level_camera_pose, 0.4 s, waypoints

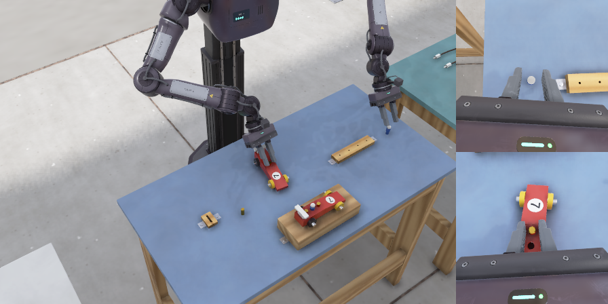R 112 1338 1205, 35 77 -53, -83 -1 -56, 20. L 574 1327 1385, 27 78 -56, -90 -1 -44, 32. Base. Camera 1396, -2 73 68, 100 3 0
R528834551535577447417499444020 L644832596527578444410499456032 B500500500

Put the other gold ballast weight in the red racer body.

R525828545533580449416500446028
